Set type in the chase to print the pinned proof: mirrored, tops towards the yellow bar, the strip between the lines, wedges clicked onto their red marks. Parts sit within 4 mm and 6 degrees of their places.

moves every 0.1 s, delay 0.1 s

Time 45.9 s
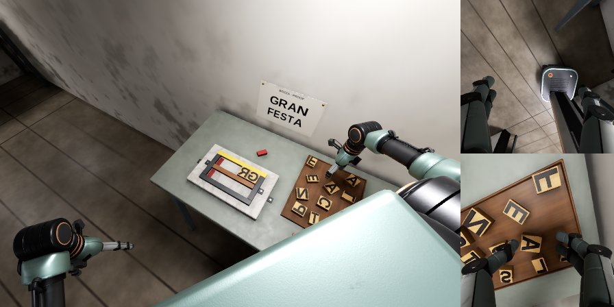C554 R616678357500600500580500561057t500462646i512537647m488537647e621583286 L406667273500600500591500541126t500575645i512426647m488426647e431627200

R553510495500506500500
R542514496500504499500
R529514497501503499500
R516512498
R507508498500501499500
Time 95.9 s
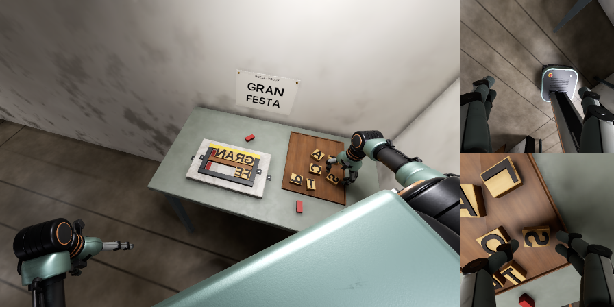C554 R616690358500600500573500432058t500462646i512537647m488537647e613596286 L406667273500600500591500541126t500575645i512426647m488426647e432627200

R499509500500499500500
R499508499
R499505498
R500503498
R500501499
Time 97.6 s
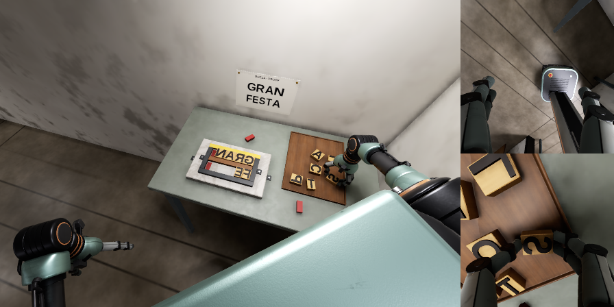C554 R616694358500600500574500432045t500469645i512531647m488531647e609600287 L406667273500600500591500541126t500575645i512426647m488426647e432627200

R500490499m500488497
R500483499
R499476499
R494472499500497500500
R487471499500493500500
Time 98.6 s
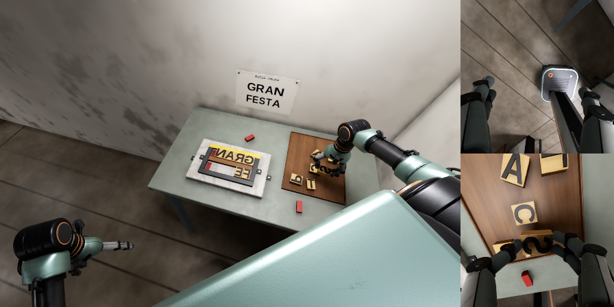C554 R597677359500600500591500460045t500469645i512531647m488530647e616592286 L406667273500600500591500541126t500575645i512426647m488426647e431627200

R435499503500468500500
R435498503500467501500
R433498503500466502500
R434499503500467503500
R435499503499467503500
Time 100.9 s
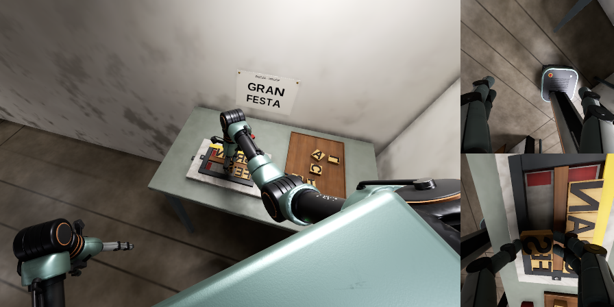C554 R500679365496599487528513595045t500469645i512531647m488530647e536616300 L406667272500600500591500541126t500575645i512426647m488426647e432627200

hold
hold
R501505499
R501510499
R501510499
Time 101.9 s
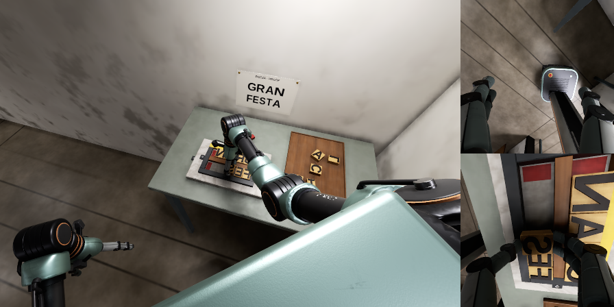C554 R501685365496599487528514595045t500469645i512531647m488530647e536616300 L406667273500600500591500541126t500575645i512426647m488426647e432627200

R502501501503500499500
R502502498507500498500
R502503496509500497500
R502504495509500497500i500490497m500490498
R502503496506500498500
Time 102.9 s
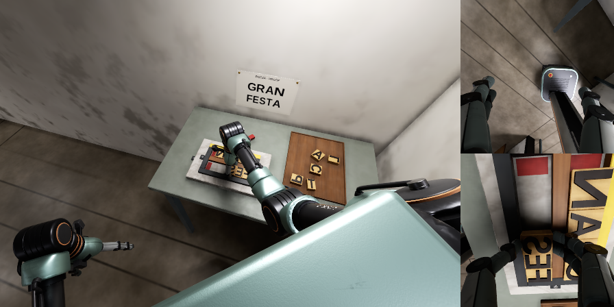C554 R502687364500600500528500596045t500468646i512530646m488530646e536620292 L406667273500600500591500541126t500575645i512426647m488426647e432627200

Rt500511498i500492499m500492499
Rt500504500i500497500m500497500
Rt500499500i500501500m500501500
Rt500498500i500502500m500502500
Rt500497500i500503500m500503500
Rt500496500i500504500m500504500
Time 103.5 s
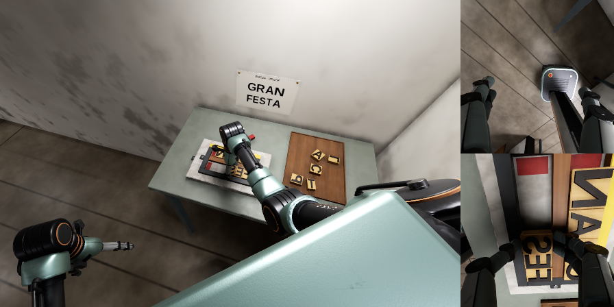C554 R502687364500600500528500596050t500466646i512533647m488532647e536620292 L406667273500600500591500541126t500575645i512426647m488426647e432627200

Rt500496500i500504500m500505500
hold
Rm500502500
hold
R500498499
R500494499
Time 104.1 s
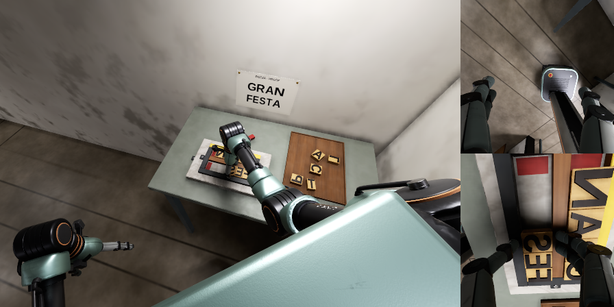C554 R502687364500600500528500596058t500462646i512536647m488537647e536620292 L406667273500600500591500541126t500575645i512426647m488426647e432627200

R501489499
R502484499
R504480499
R512482498500499500500
R521487496
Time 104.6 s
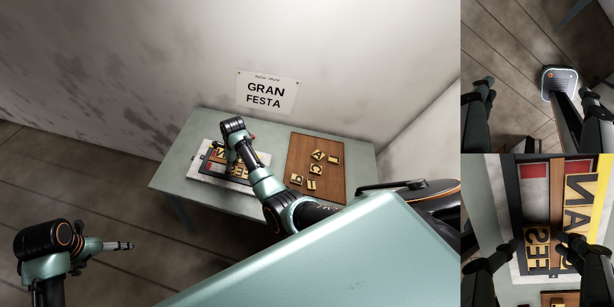C554 R504679364500600500528500596058t500462646i512536647m488537647e538621291 L406667273500600500591500541126t500575645i512426647m488426647e432627200

R534494494500498500500
R545498492500498500500
R554499491500497500500
R562499489500497500500
R563499489500497500500
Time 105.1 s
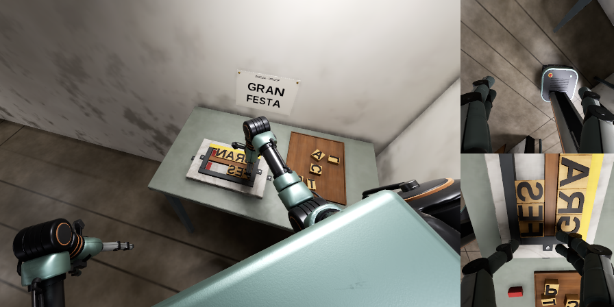C554 R529677360500600501524499597058t500462646i512536647m488537647e560624287 L406667273500600500591500541126t500575645i512426647m488426647e432627200

R564500489499497500500
R563500489499496500500
R562499489500496500500
R564500489500497500500
R562501489500497500500
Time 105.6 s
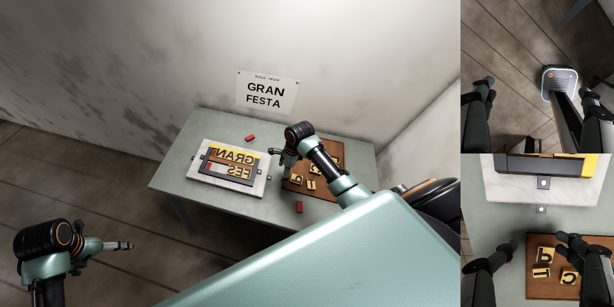C554 R559677355500600500518500598058t500462646i512536647m488537647e588617283 L406667273500600500591500541126t500575645i512426647m488426647e432627200

R557505490500497500500
R551510491500498500500
R540514493500498500500
R528514494
R516511496500499500500
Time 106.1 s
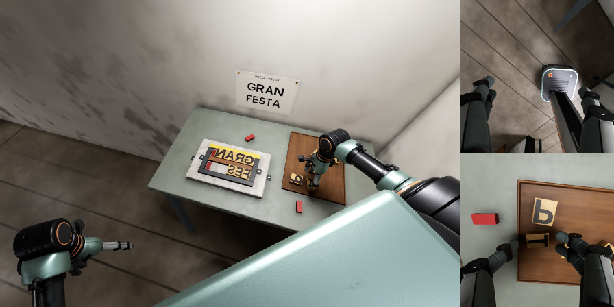C554 R587683352500600500513500599058t500462646i512536647m488537647e612600280 L406667273500600500591500541126t500575645i512426647m488426647e431627200

R507508497
R501504498
hold
R500499499
hold
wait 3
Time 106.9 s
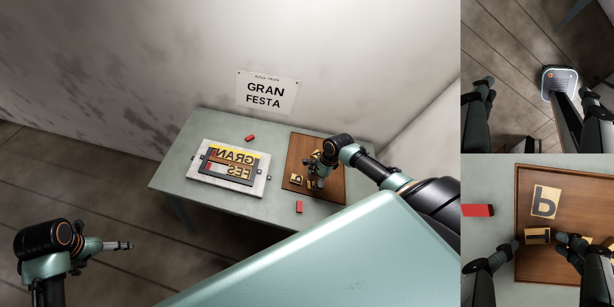C554 R589686351500600500513500599058t500462646i512536647m488537647e612600280 L406667273500600500591500541126t500575645i512426647m488426647e432627200

R498498499
hold
hold
hold
R500505499
R500511499
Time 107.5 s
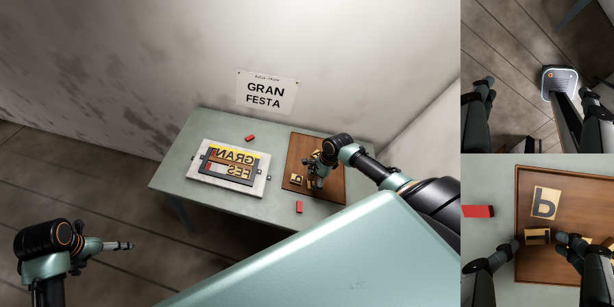C554 R589686351500600500513500599058t500462646i512536647m488537647e611601280 L406667273500600500591500541126t500575645i512426647m488426647e432627200

R500513499
R500511499
R500509498
R500508498
R500505499
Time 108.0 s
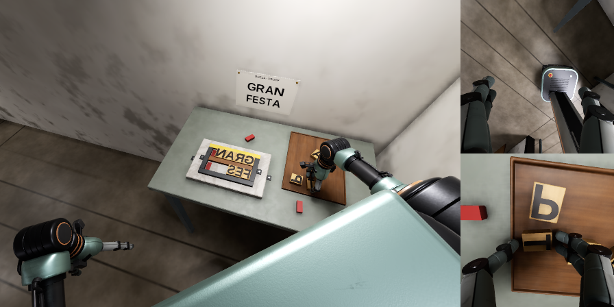C554 R589693351500600500513500599058t500462646i512536647m488537647e607606279 L406667273500600500591500541126t500575645i512426647m488426647e432627200

R500504499
hold
hold
hold
Rt500505500i500495500m500495500
hold
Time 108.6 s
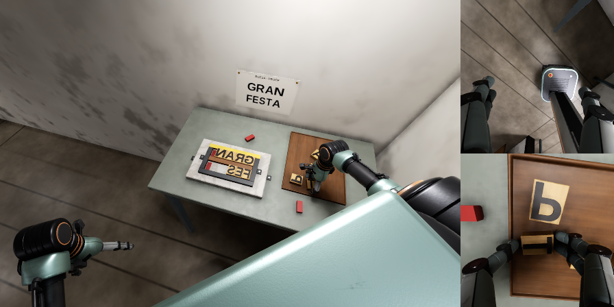C554 R589694351500600500513500599057t500462646i512536647m488537647e606606279 L406667273500600500591500541126t500575645i512426647m488426647e432627200

Rt500506500i500495500m500495500
Rt500502500i500499500m500499500
Rt500506498i500496499m500496499
Rt500510497i500492498m500492498
Rt500514496i500489498m500489498
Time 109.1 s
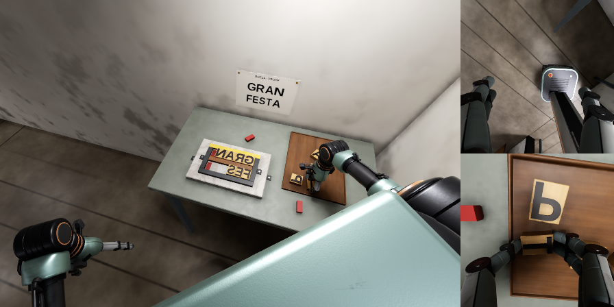C554 R589694351500600500513500599046t500468645i512531646m488532646e606606279 L406667273500600500591500541126t500575645i512426647m488426647e432627200

hold
R499496499i500489498m500489498
R499491499
R500483499
R499476499
R494472499500501500500
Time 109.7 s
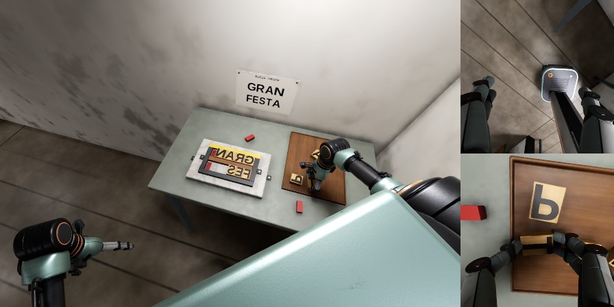C554 R589690351500600500513500599045t500469645i512531646m488531646e610602279 L406667273500600500591500541126t500575645i512426647m488426647e432627200

R487471500
R475475503500503500500
R461482506500504500500
R448489508500505500500
R439495509500506500500
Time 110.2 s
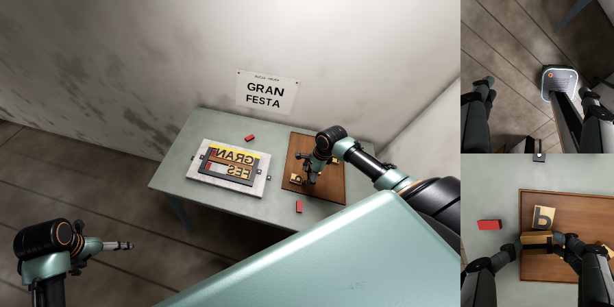C554 R575678353500600500517500598045t500469645i512531646m488531646e604607282 L406667273500600500591500541126t500575645i512426647m488426647e431627200

R433498510500507500500
R430499510499507500500
R429499510498507501500
R431498511496507501500
R431498511495507502500
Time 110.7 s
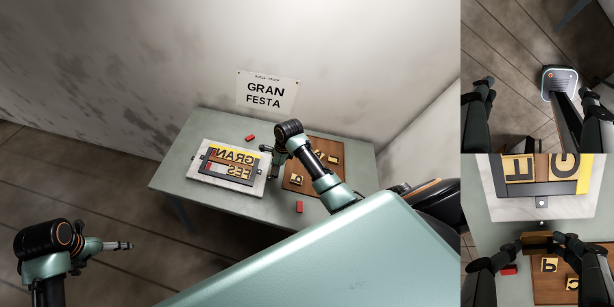C554 R540677359499600498530503595045t500469645i512531646m488531646e567623288 L406667273500600500591500541126t500575645i512426647m488426647e432627200

R430499511494507503500
R436500510495507502500
R441499509496506502500
R450499507498505502500
R463501505499504501500
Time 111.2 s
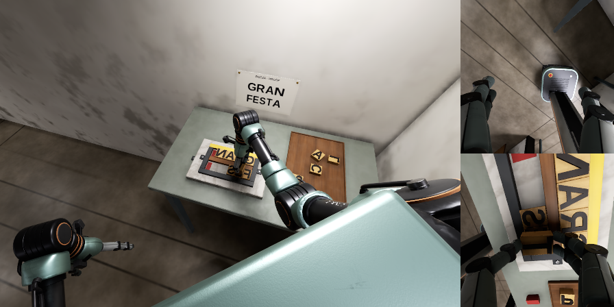C554 R505677364495599488541513590045t500469645i512531646m488531646e539617298 L406667272500600500591500541126t500575645i512426647m488426647e432627200

R477502503
R488502501
R497501500500501501500
hold
R501499500
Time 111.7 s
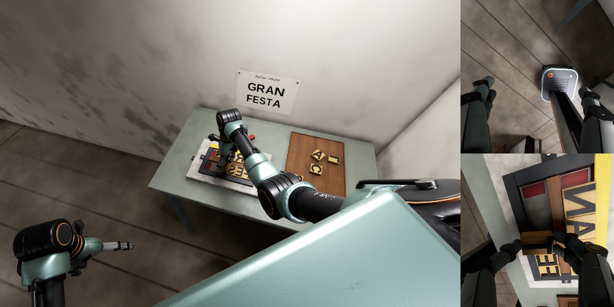C554 R496679365494599487544514589045t500469645i512531646m488531646e534614301 L406667272500600500591500541126t500575645i512426647m488426647e432627200

R501499499501500500500
R500499499
hold
B499496505
B496484519
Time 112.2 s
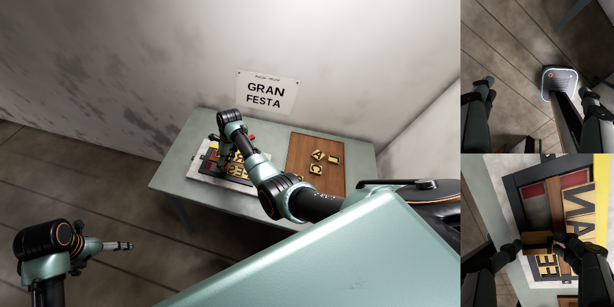C554 R496679365494599488544514589045t500469645i512531646m488531646e534615301 L406667272500600500591500541126t500575645i512426647m488426647e433627200

B492468537
B490457550
B490456551
B492464541
B495479524
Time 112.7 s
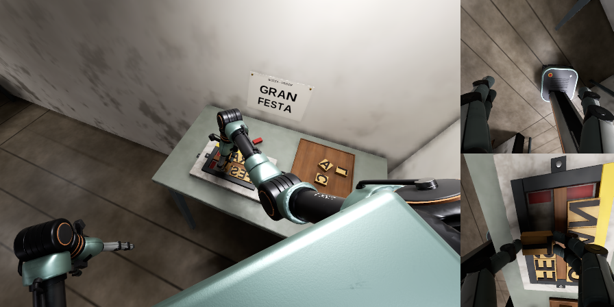C554 R496679366494599488544514589045t500469645i512531646m488531646e533615302 L406666273500600500591500541126t500575645i512426647m488426647e433627200

hold
hold
R493498498
hold
hold
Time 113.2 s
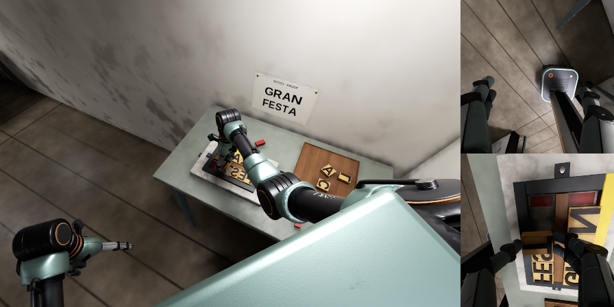C554 R497679365494599488544513589045t500469645i512531646m488531646e536614300 L407667273500600500591500541126t500575645i512426647m488426647e434627200

hold
hold
hold
hold
R499500499
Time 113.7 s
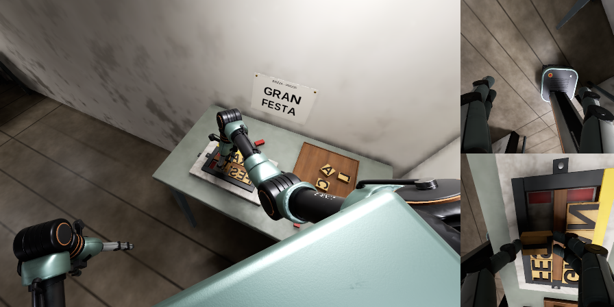C554 R496679365494599488544514589045t500469645i512531646m488531646e533615300 L406666272500600500591500541126t500575645i512426647m488426647e431627200

R501504499
R503509499
R502510499500501500500
R501509500
R500506500
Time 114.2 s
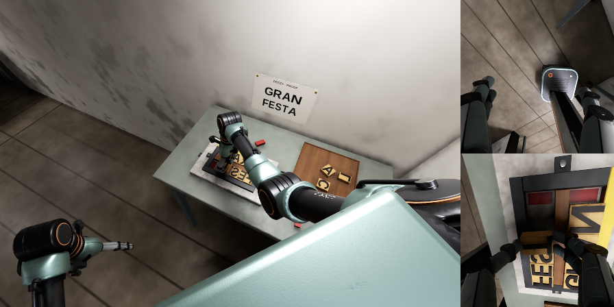C554 R496682365494599488544514589045t500469645i512531646m488531646e533614301 L406667272500600500591500541126t500575645i512426647m488426647e432627200

R501504500
R502502501
R504500502501500500500
R503500501504500499500
R502502498507500497500
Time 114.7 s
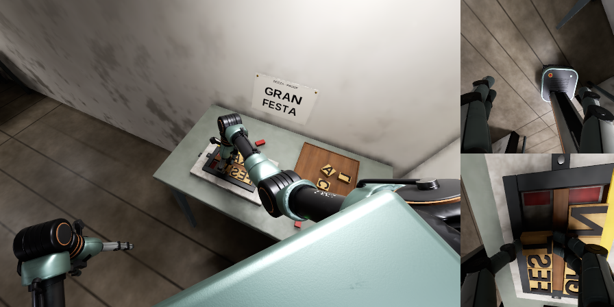C554 R497685367494599489545512589045t500469645i512531646m488531646e534614301 L406667272500600500591500541126t500575645i512426647m488426647e432627200

R500503496508500495500
R500503495508500495500
R501502495
R503501497
hold
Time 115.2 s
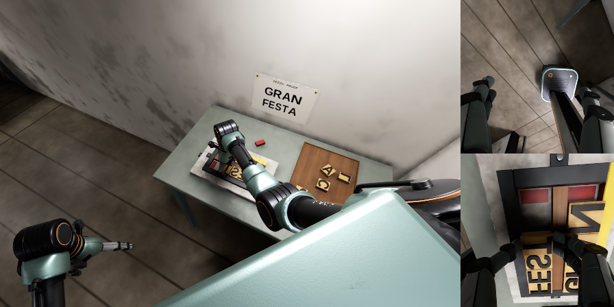C554 R498686365500600500545500589045t500469645i512530646m488531646e533618295 L406667273500600500591500541126t500575645i512426647m488426647e432627200

hold
hold
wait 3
R502499499
hold
hold
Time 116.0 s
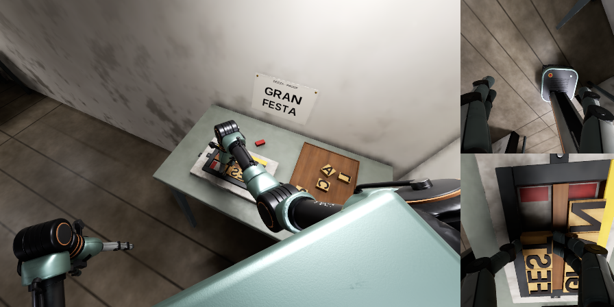C554 R498687365500600500545500589045t500468645i512530646m488531646e533618294 L406667273500600500591500541126t500575645i512426647m488426647e432627200

Rt500510498i500492498m500492498
Rt500503500i500497500m500497500
Rt500499500i500501500m500501500
Rt500498500i500502500m500502500
Rt500497500i500503500m500503500
Rt500496500i500504500m500504500
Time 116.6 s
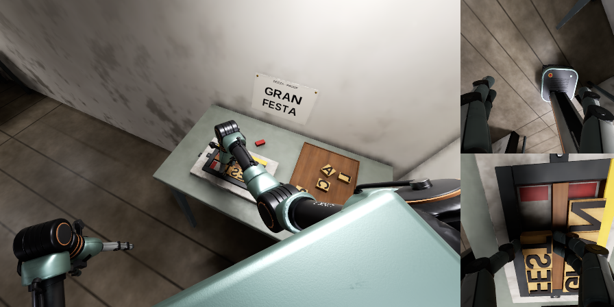C554 R498687365500600500545500589050t500466645i512533646m488533647e533618294 L406667273500600500591500541126t500575645i512426647m488426647e432627200

Ri500504500m500504500
hold
R500498499
R500494499
R501489499
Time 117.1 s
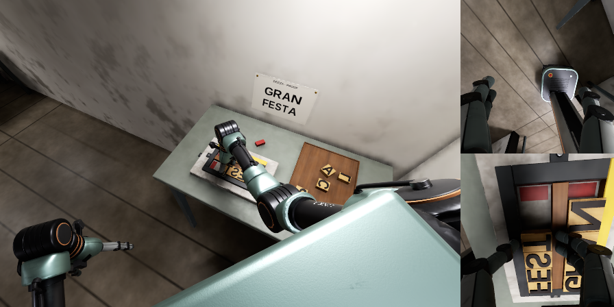C554 R498686365500600500545500589057t500463645i512536646m488536646e533618294 L406667272500600500591500541126t500575645i512426647m488426647e432627200

R502484499 L501499499
R504480499
R512482499500502500500
R521488499500503500500
R534494500500504500500
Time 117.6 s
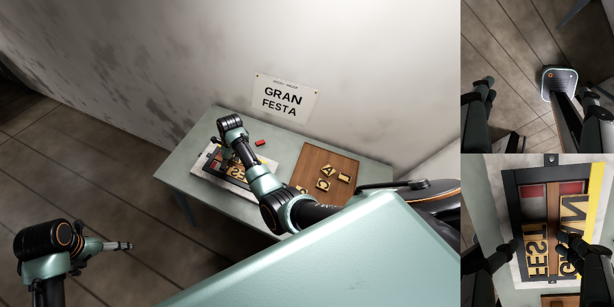C554 R503678365500600500547500588057t500463645i512536646m488536646e537620293 L406667273500600500591500541126t500575645i512426647m488426647e433627200

R546497501500506500500
R557499501500508500500
R562499501500508500500
R565500501500508500500
R566500501500509500500
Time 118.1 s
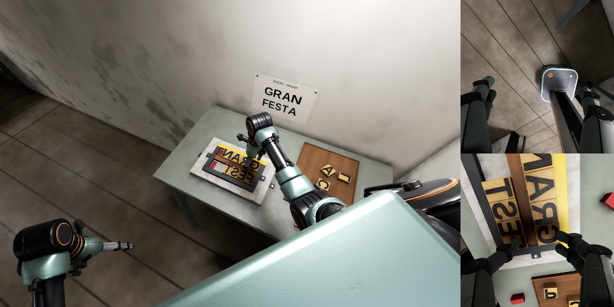C554 R531677366500600500558500581057t500463645i512536646m488536646e560622292 L406667272500600500591500541126t500575645i512426647m488426647e432627200

R566499501500509500500
R563499500500508500500
R564499500500508500500
R563499500500509500500
R563499501500509500500
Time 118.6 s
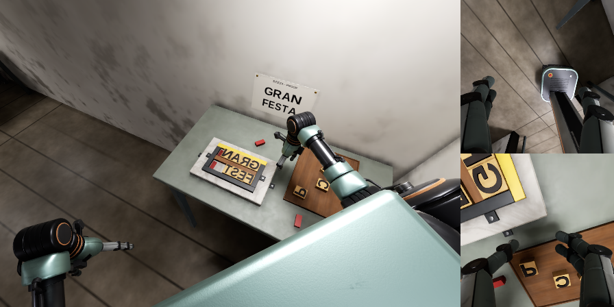C554 R566677367500600500571500571057t500462645i512536646m488536646e590613291 L406667273500600500591500541126t500575645i512426647m488426647e432627200

R563499501500509500500
R565499501500509500500
R562501500500508500500
R559506500500508500500
R552510500501507499500
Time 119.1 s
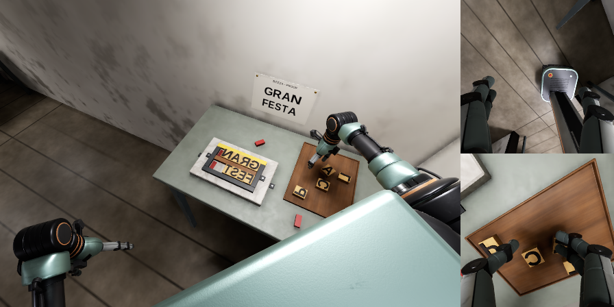C554 R599679369499600500581501559057t500462645i512536646m488536646e607599292 L406667273500600500591500541126t500575645i512426647m488426647e432627200

R541513499501505499500
R529514499500504499500
R515512499
R506508499
hold
